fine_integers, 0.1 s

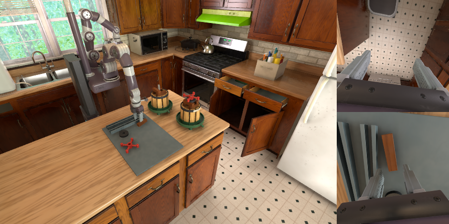R 83 -530 990, 0 0 -100, 27 -96 0, 44. L 318 186 1272, 0 -1 -100, 1 100 -1, 94. Base. Camera -373 -1528 1777, 49 66 -57, 79 -61 -3
8284,-53025,99014,31095,4319,62,4386,31848,18581,127241,186,31365,-113,9400,0,0,0

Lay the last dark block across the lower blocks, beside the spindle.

8251,-52928,97287,31181,4034,-11,4386,31875,18582,127226,186,31372,-100,9400,3,-1,-1
